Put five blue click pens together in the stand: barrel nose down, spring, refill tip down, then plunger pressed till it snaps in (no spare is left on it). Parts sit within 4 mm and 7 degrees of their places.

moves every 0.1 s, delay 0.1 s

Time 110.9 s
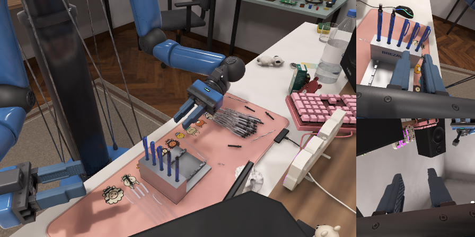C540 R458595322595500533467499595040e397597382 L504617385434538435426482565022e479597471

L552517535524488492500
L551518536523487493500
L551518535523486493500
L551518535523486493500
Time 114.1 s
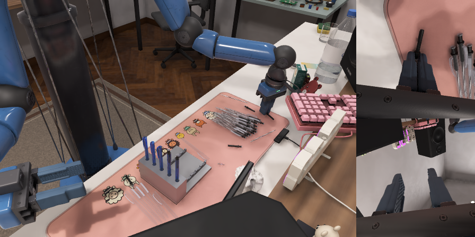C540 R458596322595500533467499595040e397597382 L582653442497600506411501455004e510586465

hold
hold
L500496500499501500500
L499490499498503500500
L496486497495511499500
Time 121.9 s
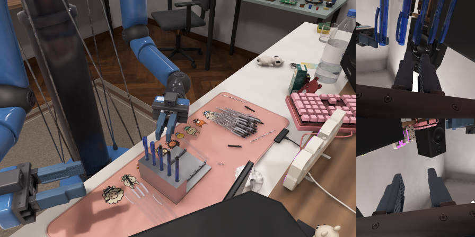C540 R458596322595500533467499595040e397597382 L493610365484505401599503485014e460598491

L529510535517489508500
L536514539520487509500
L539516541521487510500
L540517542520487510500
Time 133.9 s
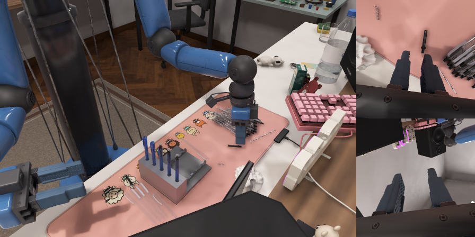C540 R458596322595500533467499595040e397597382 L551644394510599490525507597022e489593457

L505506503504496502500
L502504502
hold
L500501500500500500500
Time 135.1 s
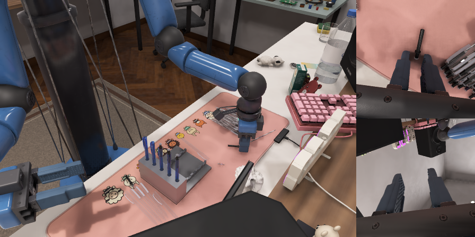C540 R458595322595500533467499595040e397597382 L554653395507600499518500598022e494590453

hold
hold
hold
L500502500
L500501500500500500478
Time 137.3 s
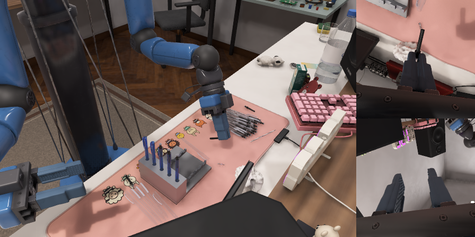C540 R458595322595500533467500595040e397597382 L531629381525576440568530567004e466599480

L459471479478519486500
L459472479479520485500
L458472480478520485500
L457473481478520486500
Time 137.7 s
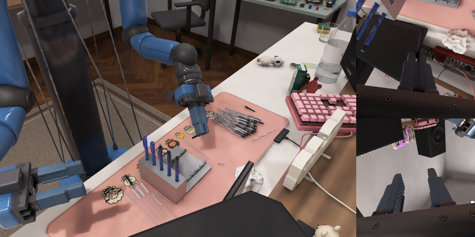C540 R458595322595500533467500595040e397597382 L515617374519552417587530538004e461598489

L457474481479520486500
L459477483479519486500
L463480485480518487500
L470486488483516489500
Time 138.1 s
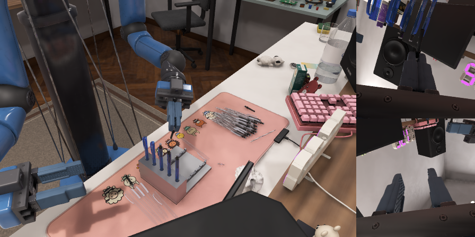C540 R458595322595500533467500595040e397597382 L496605366500521402599516503004e459597494

L477491491486512491500
L485498495491508494500
L491502497496504497500
L496503499499502498500
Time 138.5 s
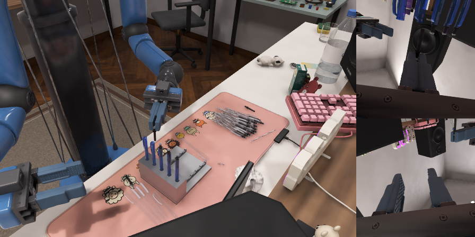C540 R458596322595500533467499595040e397597382 L486601362482501402598501482004e461598491

hold
L500501500500500500500
hold
hold
L500503501
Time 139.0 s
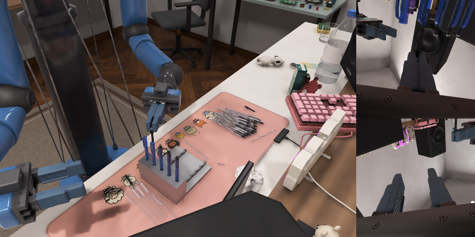C540 R458596322595500533467499595040e397597382 L485601362482500402598500482004e461598491

L499504502499500501500
L499505501
L499506500
L500508500
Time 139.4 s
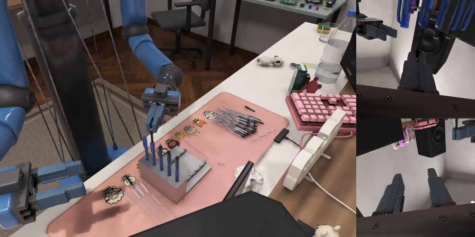C540 R458595322595500533467499595040e397597382 L485603362481499402598501481004e461598492

L500509500
hold
L500507501
hold
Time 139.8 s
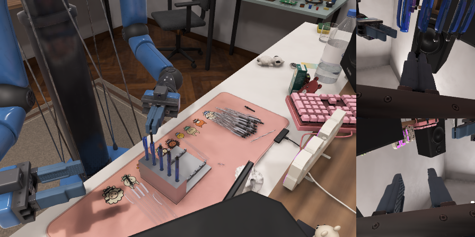C540 R458595322595500533467500595040e397597382 L484603362481498402598501481004e461598491

hold
hold
hold
L500503500501500500500
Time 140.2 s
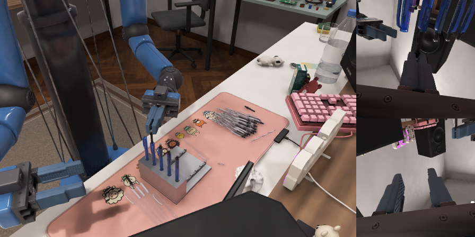C540 R458595322595500533467500595040e397597382 L485603362481498402598501481004e461598491

L500499500500500500500
L501497501501500500500
L501498502502500499500
hold
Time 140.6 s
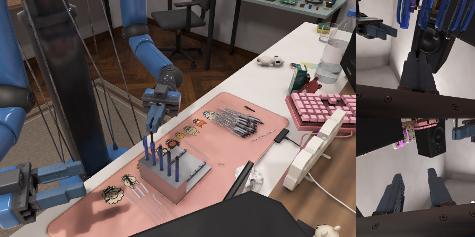C540 R458596322595500533467499595040e397597382 L485602362481499402598500481004e461598492

hold
L500503500
L500506500
L500507500
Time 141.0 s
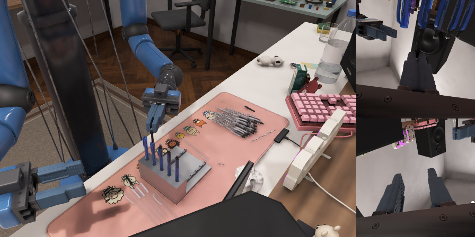C540 R458595322595500533467500595040e397597382 L485603363481500402598500481004e461598492

L500508500
hold
hold
hold
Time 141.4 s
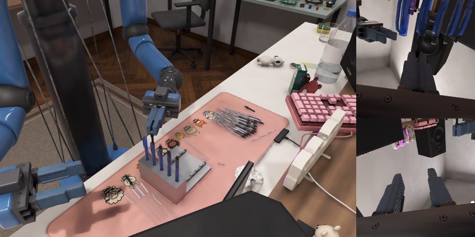C540 R458595322595500533467499595040e397597382 L485605363481500402598500481004e461598492

hold
L500500500501500504500
L499499500501500507500
L499500500501500505500
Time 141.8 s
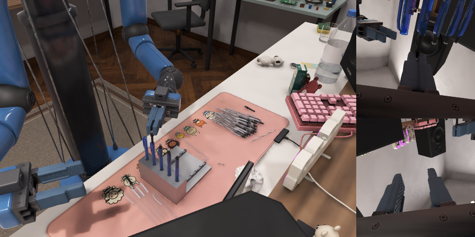C540 R458596322595500533467499595040e397597382 L485604362482500402598504482004e461598492

L500502500
L500506500
L499510500
L500512500499500497500
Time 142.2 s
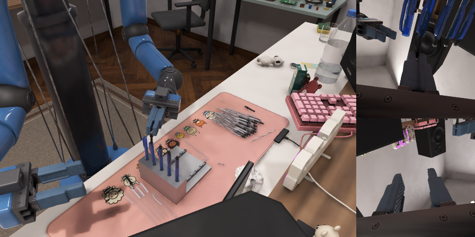C540 R458595322595500533467499595040e397597382 L485605362482500402598507482004e461598492

L500514500499500495500
L501514500500500496500
L501514500501500497500
L500511500502500498500
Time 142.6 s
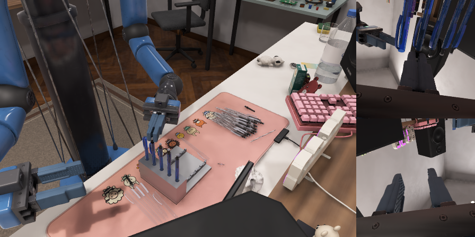C540 R458596322595500533467499595040e397597382 L485611362481500402598501481004e461598491

L499510500
L499511501503500500500
L500510501
hold
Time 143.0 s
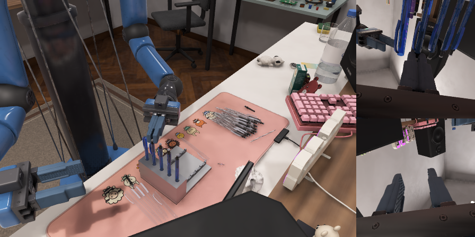C540 R458595322595500533467500595040e397597382 L485611362481500402598500481004e461598490

hold
L500504501501500500500
L500499501500500500510
L500498501
hold
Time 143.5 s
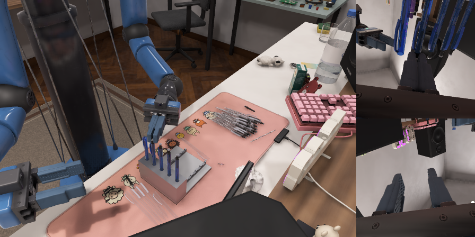C540 R458596322595500533467500595040e397597382 L485611362481499402598500481004e461598491

L500501501500500500500
L500500500
L499495500
L500489500501500501500
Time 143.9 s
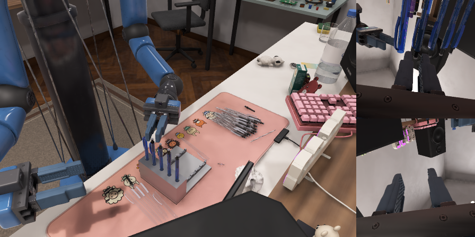C540 R458595322595500533467500595040e397597382 L485610362481500402598500481014e461598491

L503489503503501507500
L507492507507502514500
L513499515512502522500
L520505522516501527508
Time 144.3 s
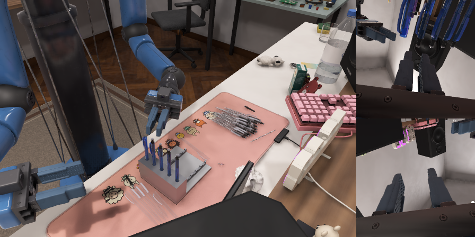C540 R458595322595500533467499595040e397597382 L487605365479505402597516480014e460598492

L524509526518499530500
L526511527519497530500
L527513528520494529500
L527513528521492528500
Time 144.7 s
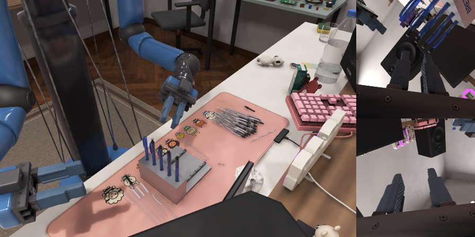C540 R458595322595500533467499595040e397597382 L498609376476522405580560494022e457598490

L527514528521490528500
L528514528521488527500
L527514527521486526500
L527514527521484525500
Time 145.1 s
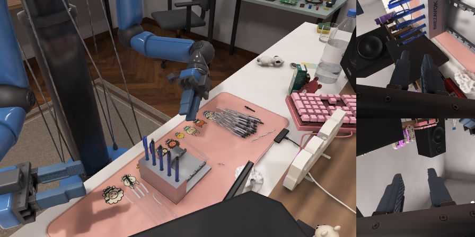C540 R458595322595500533467499595040e397597382 L510615389478542412547583528022e458598486

L526514527520482524500
L526514527520480523500
L526515527520479522500
L526514527519478521500
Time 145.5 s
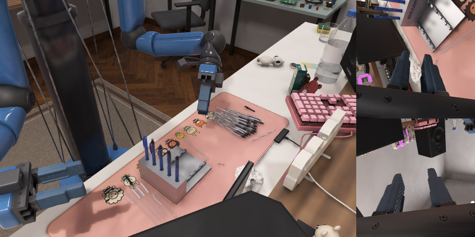C540 R458595322595500533467499595040e397597382 L521620401483561422504579561022e462599483

L525514526518476520500
L524514526518474519500
L523514526518473518500
L523513525517473516500
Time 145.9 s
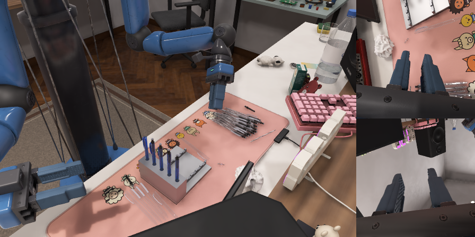C540 R458596322595500533467499595040e397597382 L532626412489577437458554573022e468599480

L523514525516472515500
L523514525516470515500
L522513525515469514500
L521513524515469512500
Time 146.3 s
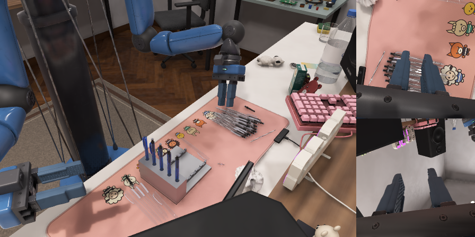C540 R458595322595500533467499595040e397597382 L543632423494588453420523555022e474598478

L521513524515469511500
L520513524515468510500
L520512524514467509500
L519512523513466508500
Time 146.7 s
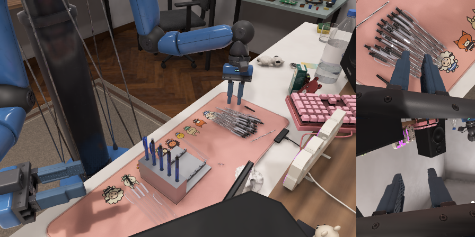C540 R458595322595500533467499595040e397597382 L552637434497596472401500513022e481597476

L519513522513466506500
L518513521514467505500
L516512520513468505500
L514512518512469503500
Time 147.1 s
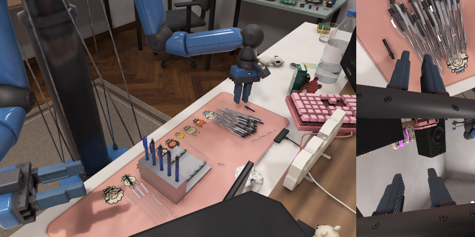C540 R458595322595500533467499595040e397597382 L559642443497599488406493468022e486596474

L511511515510473502500
L507509511508479501500
L505507507505487500500
L503506504503494500500
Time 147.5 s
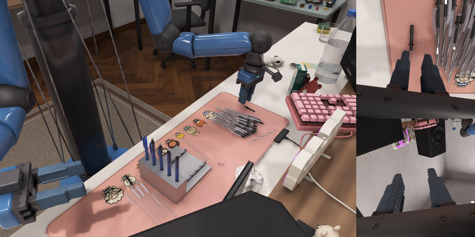C540 R458596322595500533467499595040e397597382 L564646449495600503428498431022e492595472

L501504502
hold
L500501500500500500500
hold
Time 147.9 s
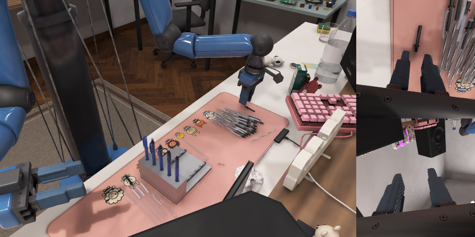C540 R458596322595500533467499595040e397597382 L565647450495600505430500428022e492594472

L500502500
L500508500499499500500
L499514501499497500500
L499515501
L499513501
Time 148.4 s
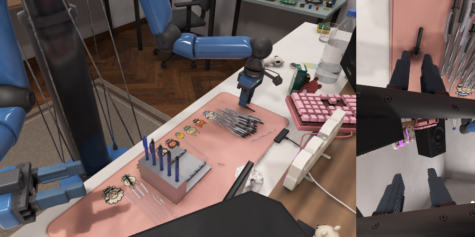C540 R458596322595500533467499595040e397597382 L565652450494600504432499426022e492595473

L500509501
L500506500
hold
hold
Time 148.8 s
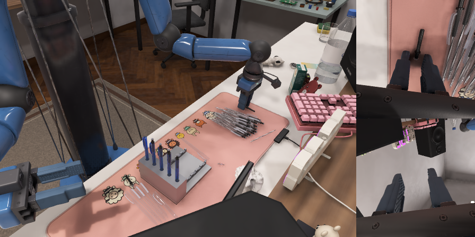C540 R458595322595500533467500595040e397597382 L564653451495600504432499426022e492595473

L500504500500500500500
hold
hold
L500502500
L500501500500500500478
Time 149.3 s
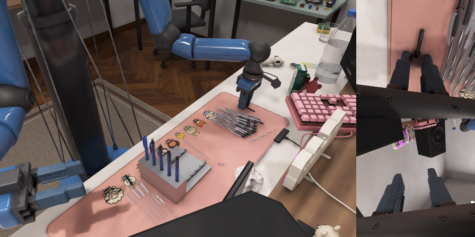C540 R458596322595500533467500595040e397597382 L564653451495600504432500426022e491595473

L500500500
hold
hold
hold
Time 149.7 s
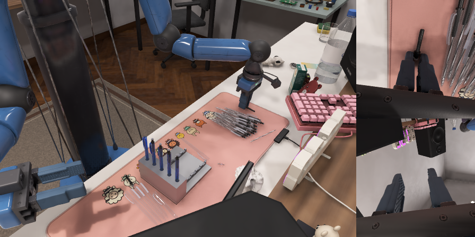C540 R458595322595500533467499595040e397597382 L564653451495600504433500426004e491595473

hold
hold
L501496500500501500500
L500491499499504500500
L498488496496512499500
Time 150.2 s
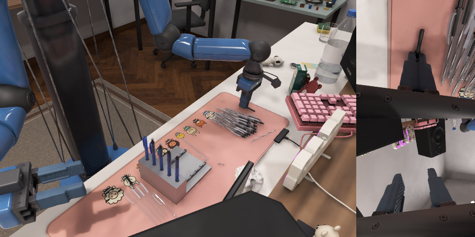C540 R458596322595500533467499595040e397597382 L565652450496600504431500427004e491595473

L496487493492520498500
L492485490490527497500
L488484487488532496500
L485484484488533494500
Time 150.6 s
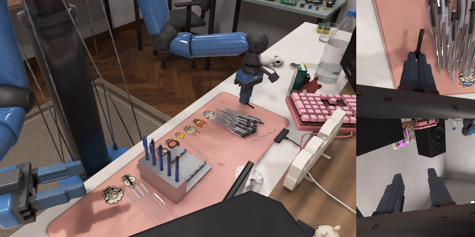C540 R458596322595500533467499595040e397597382 L563646448498600494414496449004e488596474

L483485482488533493500
L482486481488533492500
L481486480487533491500
L480486480487532490500
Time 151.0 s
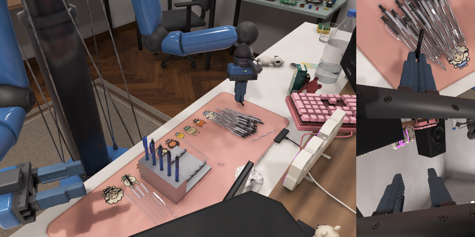C540 R458596322595500533467499595040e397597382 L554638439501597474400502504004e478598477

L480486480488532490500
L479486479488531488500
L478486478487531487500
L477486477486530486500
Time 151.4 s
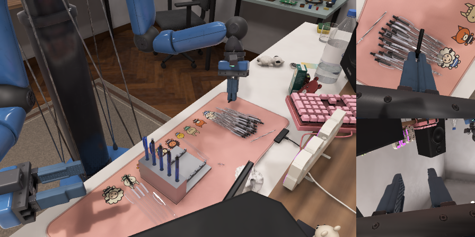C540 R458595322595500533467499595040e397597382 L546632431501591458412520542004e472598479

L476486478486529485500
L476486478486528484500
L476486477486528483500
L475486476486527482500
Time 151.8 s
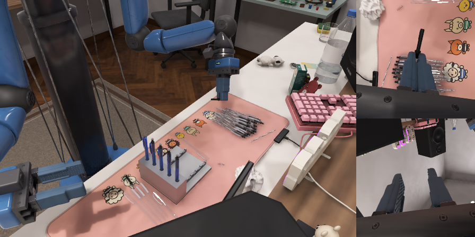C540 R458595322595500533467499595040e397597382 L536625421498580440445549568004e464599481

L474486476485526481500
L473486476484524480500
L473485476484523479500
L473485475483522478500
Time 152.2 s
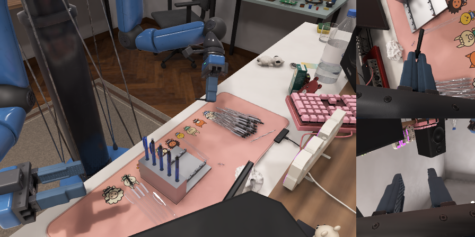C540 R458596322595500533467499595040e397597382 L523618409492564424497576565004e456598485

L473486475483521477500
L472486475483519476500
L471486474482518475500
L471486474482516475500
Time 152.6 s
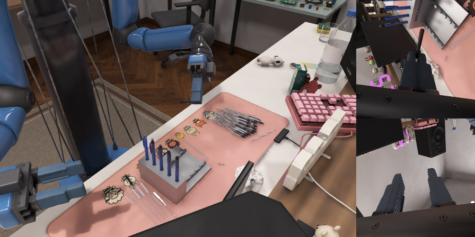C540 R458596322595500533467499595040e397597382 L511611398486547413542582538004e451597490

L471486474482514474500
L471487473481513474500
L470488472481511473500
L470489472481509472500
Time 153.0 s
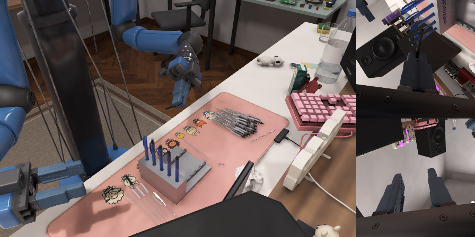C540 R458595322595500533467500595040e397597382 L499605388482530406573568508004e450596495

L471490472481507472500
L473492472482504473500
L476495473484502474500
L481499478487501477500
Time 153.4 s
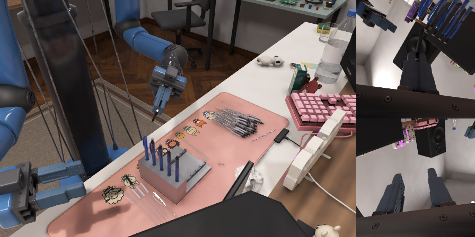C540 R458595322595500533467499595040e397597382 L487600375481511402594531485004e454596499

L487503483490500482500
L493505488494500488500
L497505492497500494500
L499504496
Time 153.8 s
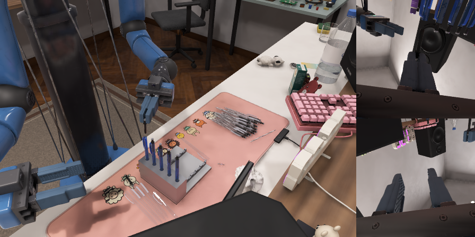C540 R458596322595500533467499595040e397597382 L480600367482500402598501482004e459597498

L500503499500500499500
hold
hold
L499503501
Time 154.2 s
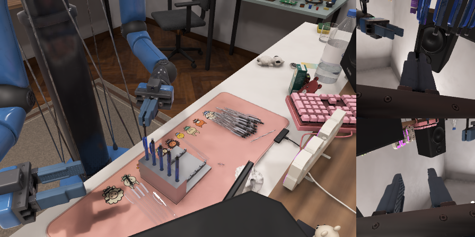C540 R458596322595500533467499595040e397597382 L480601367482500402598500482004e459597497

L499505502
L499506502
L500507501
L500508500
